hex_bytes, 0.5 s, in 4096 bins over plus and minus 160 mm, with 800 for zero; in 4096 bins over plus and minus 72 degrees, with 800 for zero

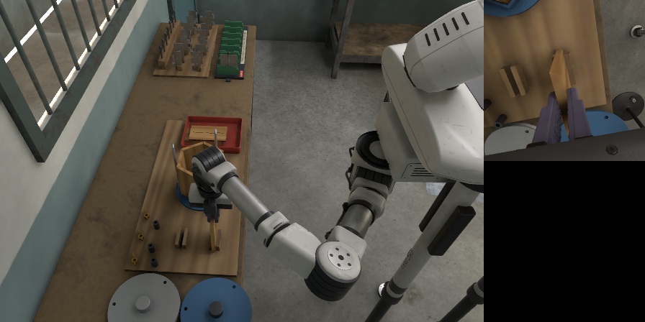R -72 867 595, 0 100 -1, 100 0 -5, 9. Camera 1829, 1 73 68, 100 -1 0

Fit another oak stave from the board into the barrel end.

87181F6397F28017B8FFD
